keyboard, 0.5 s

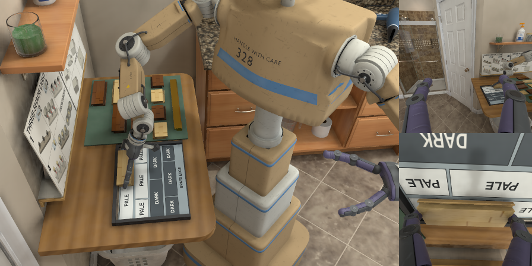R -250 1097 923, -35 94 -3, 10 0 -99, 126, tips 0 -86 139, 0 86 139. L 295 652 515, -100 7 2, 2 -2 100, 126, tips 0 75 146, 0 -74 147. Base. Camera 1119, 1 71 71, 100 -1 0

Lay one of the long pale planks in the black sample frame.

R> a2 f6 thumb 0 -6 -1 index 0 11 -1 L> d1
